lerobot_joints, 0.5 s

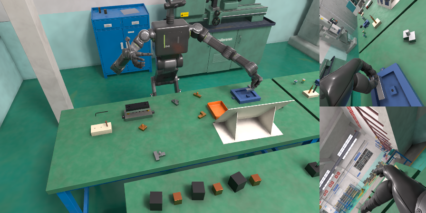R joints 28 49 2 119 -131 36 -78, 523 -279 476, 56 82 13, 81 -57 11, 96, tips 15 -12 123, 21 106 124, 4 106 125, -13 107 122, -28 104 102. L joints 54 45 -36 59 20 -108 88, 486 558 94, -16 -6 -99, 16 -99 3, 3, tips 15 -37 124, 24 -54 125, 5 -58 125, -10 -40 61, -20 -38 55. Torso joints 368. Base. Camera 1675 -439 1081, -74 15 -65, 21 98 -2
{"right_j1.pos": 27.8, "right_j2.pos": 48.5, "right_j3.pos": 2.0, "right_j4.pos": 118.8, "right_j5.pos": -131.0, "right_j6.pos": 36.3, "right_j7.pos": -77.8, "right_grip.pos": 100, "right_thumb_x.pos": 14.9, "right_thumb_y.pos": -12.0, "right_thumb_z.pos": 123.1, "right_index_x.pos": 21.1, "right_index_y.pos": 105.7, "right_index_z.pos": 124.2, "right_middle_x.pos": 3.9, "right_middle_y.pos": 106.3, "right_middle_z.pos": 125.3, "right_ring_x.pos": -12.6, "right_ring_y.pos": 106.7, "right_ring_z.pos": 121.6, "right_little_x.pos": -28.1, "right_little_y.pos": 104.4, "right_little_z.pos": 102.2, "left_j1.pos": 53.6, "left_j2.pos": 44.6, "left_j3.pos": -36.1, "left_j4.pos": 58.6, "left_j5.pos": 19.5, "left_j6.pos": -108.2, "left_j7.pos": 87.7, "left_grip.pos": 4, "left_thumb_x.pos": 14.9, "left_thumb_y.pos": -37.4, "left_thumb_z.pos": 123.9, "left_index_x.pos": 24.4, "left_index_y.pos": -53.7, "left_index_z.pos": 125.4, "left_middle_x.pos": 5.2, "left_middle_y.pos": -58.0, "left_middle_z.pos": 125.1, "left_ring_x.pos": -9.6, "left_ring_y.pos": -40.0, "left_ring_z.pos": 60.7, "left_little_x.pos": -20.4, "left_little_y.pos": -38.0, "left_little_z.pos": 54.6, "t1.pos": 368.1, "forward.pos": 0.0, "left.pos": 0.0, "turn_left.pos": 0.0}

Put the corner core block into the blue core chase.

{"right_j1.pos": 27.7, "right_j2.pos": 48.6, "right_j3.pos": 2.0, "right_j4.pos": 118.8, "right_j5.pos": -130.9, "right_j6.pos": 36.2, "right_j7.pos": -77.9, "right_grip.pos": 100, "right_thumb_x.pos": 14.9, "right_thumb_y.pos": -12.0, "right_thumb_z.pos": 123.1, "right_index_x.pos": 21.1, "right_index_y.pos": 105.6, "right_index_z.pos": 124.3, "right_middle_x.pos": 3.9, "right_middle_y.pos": 106.3, "right_middle_z.pos": 125.3, "right_ring_x.pos": -12.6, "right_ring_y.pos": 106.7, "right_ring_z.pos": 121.6, "right_little_x.pos": -28.1, "right_little_y.pos": 104.3, "right_little_z.pos": 102.2, "left_j1.pos": 52.6, "left_j2.pos": 43.6, "left_j3.pos": -36.2, "left_j4.pos": 56.4, "left_j5.pos": 18.8, "left_j6.pos": -105.8, "left_j7.pos": 88.5, "left_grip.pos": 0, "left_thumb_x.pos": 16.4, "left_thumb_y.pos": -52.7, "left_thumb_z.pos": 118.8, "left_index_x.pos": 22.2, "left_index_y.pos": -45.8, "left_index_z.pos": 122.3, "left_middle_x.pos": 5.2, "left_middle_y.pos": -50.7, "left_middle_z.pos": 121.7, "left_ring_x.pos": -9.8, "left_ring_y.pos": -40.2, "left_ring_z.pos": 60.6, "left_little_x.pos": -19.9, "left_little_y.pos": -38.5, "left_little_z.pos": 54.6, "t1.pos": 368.2, "forward.pos": 0.0, "left.pos": -0.2, "turn_left.pos": 0.0}
